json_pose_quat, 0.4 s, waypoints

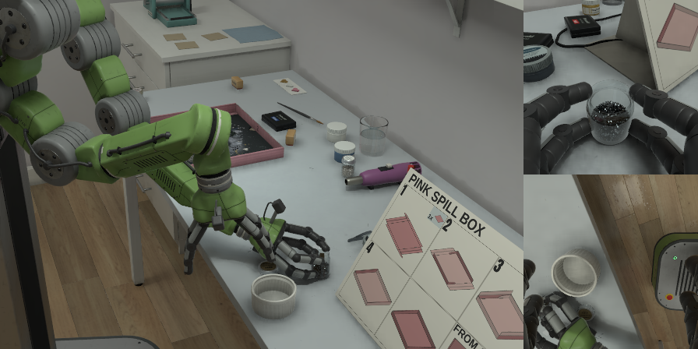R 397 -343 915, 14 0 -99, -99 0 -14, 126, tips 18 -74 147, 18 74 146, -18 74 147, -18 -74 147. L 589 -185 786, 88 -33 -35, -35 -94 0, 31, tips 18 23 146, 18 -24 146, -18 -24 146, -18 24 146. Base. Camera 363 -1397 1651, 8 88 -48, 100 -8 1
{"right": {"position": [0.397, -0.343, 0.915], "rotation": [0.051, -0.704, 0.707, -0.047], "gripper": 0.126, "thumb": [0.018, -0.074, 0.147], "index": [0.018, 0.074, 0.146], "middle": [-0.018, 0.074, 0.147], "ring": [-0.018, -0.074, 0.147]}, "left": {"position": [0.589, -0.185, 0.786], "rotation": [0.100, 0.807, -0.148, 0.563], "gripper": 0.031, "thumb": [0.018, 0.023, 0.146], "index": [0.018, -0.024, 0.146], "middle": [-0.018, -0.024, 0.146], "ring": [-0.018, 0.024, 0.146]}, "base": [0.000, 0.000, 0.000]}

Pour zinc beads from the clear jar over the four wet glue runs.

{"right": {"position": [0.397, -0.344, 0.915], "rotation": [0.055, -0.706, 0.704, -0.053], "thumb": [0.018, -0.074, 0.146], "middle": [-0.018, 0.074, 0.146], "ring": [-0.018, -0.074, 0.146]}, "left": {"position": [0.579, -0.180, 0.836], "rotation": [0.100, 0.807, -0.143, 0.565], "gripper": 0.016, "thumb": [0.018, 0.007, 0.140], "index": [0.018, -0.001, 0.137], "middle": [-0.018, 0.000, 0.137], "ring": [-0.018, 0.001, 0.137]}, "base": [0.000, -0.001, -0.001]}
